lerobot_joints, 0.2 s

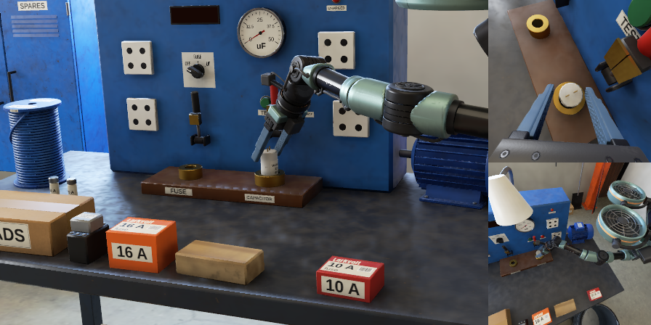R joints 47 96 88 41 97 62 -17, 325 -669 101, 17 -56 -81, -95 -30 0, 52. Torso joints 431. Camera 969 866 541, -34 -90 -27, -93 37 -5
{"j1.pos": 46.5, "j2.pos": 96.4, "j3.pos": 88.1, "j4.pos": 41.2, "j5.pos": 97.0, "j6.pos": 61.8, "j7.pos": -17.4, "grip.pos": 65, "t1.pos": 431.1}

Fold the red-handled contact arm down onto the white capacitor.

{"j1.pos": 42.1, "j2.pos": 98.8, "j3.pos": 85.6, "j4.pos": 47.4, "j5.pos": 95.5, "j6.pos": 61.3, "j7.pos": -16.4, "grip.pos": 58, "t1.pos": 431.0}
